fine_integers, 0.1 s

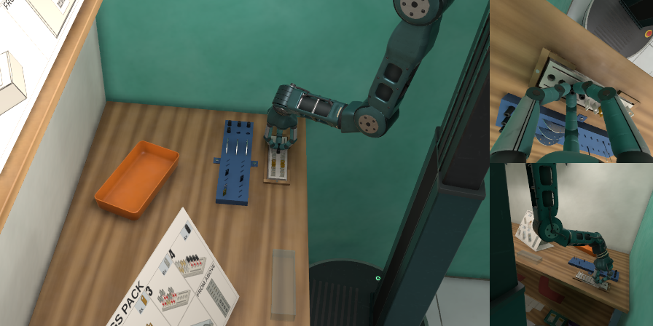R 347 -186 28, 0 0 -100, -13 99 0, 5, tips 0 -10 152, 10 6 152, -9 5 152. Base. Camera 266 1198 1292, 9 -71 -70, -98 -19 6
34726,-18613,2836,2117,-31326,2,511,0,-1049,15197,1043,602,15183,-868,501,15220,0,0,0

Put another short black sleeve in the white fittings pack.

34713,-18608,2834,2119,-31323,3,0,0,-749,15097,643,302,14984,-468,301,15020,4,1,-2
